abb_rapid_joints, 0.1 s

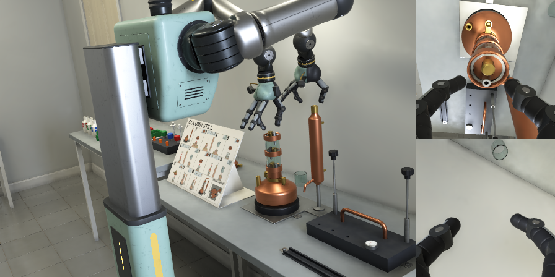R joints 105 15 -105 88 -61 2 41, 629 20 362, 29 23 -93, -55 83 3, 57, tips 0 -39 145, 23 102 129, 0 37 147, -23 102 129. L joints 114 11 -115 115 -61 13 13, 419 5 316, 0 -2 -100, 100 0 0, 44, tips 0 31 145, 23 -102 129, 0 -30 146, -23 -103 129. Torso joints 840. Base. Camera -519 -1119 674, 50 83 -26, 83 -54 -11
T_ROB_R: MoveAbsJ [104.8,15.5,-105.3,88.1,-61.1,1.7,41.3], vmax, fine, tool0;
T_ROB_R: g_MoveTo 57.5;
T_ROB_R: Set_thumb [0.0,-38.6,144.9];
T_ROB_R: Set_index [23.0,102.1,128.9];
T_ROB_R: Set_middle [0.0,36.6,146.8];
T_ROB_R: Set_ring [-23.0,102.4,129.2];
T_ROB_L: MoveAbsJ [114.3,10.8,-114.6,115.4,-61.0,12.9,13.1], vmax, fine, tool0;
T_ROB_L: g_MoveTo 43.7;
T_ROB_L: Set_thumb [0.0,31.3,145.0];
T_ROB_L: Set_index [23.0,-102.3,129.3];
T_ROB_L: Set_middle [0.0,-30.0,146.5];
T_ROB_L: Set_ring [-23.0,-102.5,129.2];
Set_torso [840.4];
Set_base [0.0,0.0,0.0];

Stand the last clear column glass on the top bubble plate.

T_ROB_R: MoveAbsJ [100.6,12.7,-106.8,85.2,-58.3,-1.4,40.6], vmax, fine, tool0;
T_ROB_R: g_MoveTo 58.0;
T_ROB_R: Set_thumb [0.0,-39.1,145.6];
T_ROB_R: Set_index [23.0,101.8,129.6];
T_ROB_R: Set_middle [0.0,37.0,146.9];
T_ROB_R: Set_ring [-23.0,102.0,129.7];
T_ROB_L: MoveAbsJ [119.4,13.3,-111.4,117.1,-63.1,18.6,13.3], vmax, fine, tool0;
T_ROB_L: g_MoveTo 44.8;
T_ROB_L: Set_thumb [0.0,31.7,145.2];
T_ROB_L: Set_index [23.0,-102.8,128.9];
T_ROB_L: Set_middle [0.0,-30.2,146.6];
T_ROB_L: Set_ring [-23.0,-102.9,128.8];
Set_base [0.2,0.0,0.0];
